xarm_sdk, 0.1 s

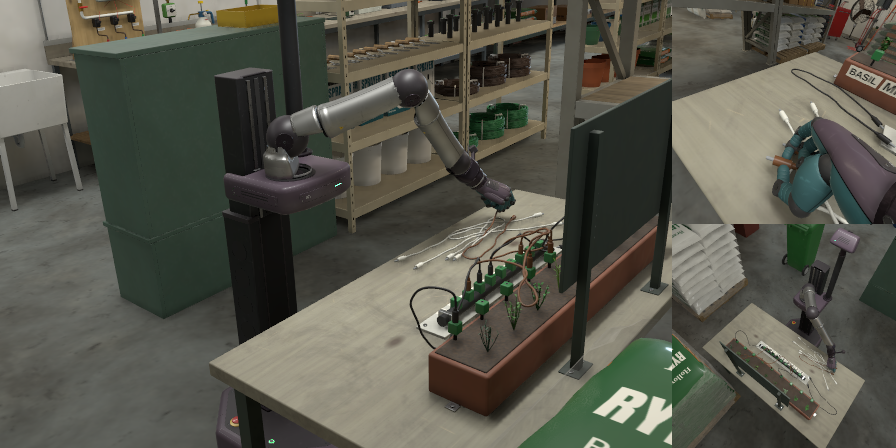R 401 567 29, -15 40 -90, 93 36 0, 0, tips 17 36 106, 19 57 108, 7 45 63, -10 42 57, -22 41 51. Base. Camera 1399 -1286 845, -62 68 -38, 75 66 -6
arm.set_servo_cartesian([401.3, 566.8, 29.3, 179.9, -25.5, 111.0])
arm.set_gripper_position(2)
arm.move_thumb(17.4, 35.7, 105.7)
arm.move_index(18.7, 57.1, 107.7)
arm.move_middle(6.7, 44.7, 63.1)
arm.move_ring(-10.1, 41.5, 56.9)
arm.move_little(-21.7, 40.8, 51.3)
base.move(0.0, 0.0, 0.0)

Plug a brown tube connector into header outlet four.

arm.set_servo_cartesian([401.0, 566.5, 56.9, 179.9, -25.4, 111.0])
arm.set_gripper_position(0)
arm.move_thumb(19.7, 53.4, 95.5)
arm.move_index(21.8, 40.5, 96.6)
arm.move_ring(-10.1, 42.0, 56.4)
arm.move_little(-21.4, 41.2, 50.9)
base.move(-0.1, -0.2, 0.0)
